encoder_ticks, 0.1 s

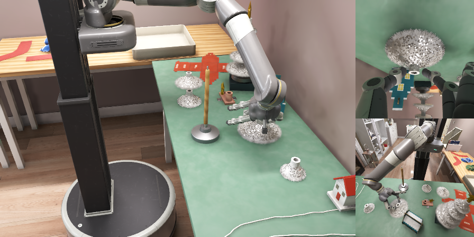R joints 13 85 -44 70 58 98 89, 625 -235 69, 21 58 -79, -94 34 0, 38, tips 0 -32 175, 30 122 160, 0 29 178, -30 122 159. Torso joints 897. Camera 147 -1252 793, 12 83 -55, 99 -15 -2
2191,3014,1549,2847,2704,3164,3059,38,0,-32,175,30,122,160,0,29,178,-30,122,159,897

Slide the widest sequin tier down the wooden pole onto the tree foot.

2187,3022,1552,2843,2716,3154,3065,30,0,-28,175,30,125,157,0,25,178,-30,125,157,897
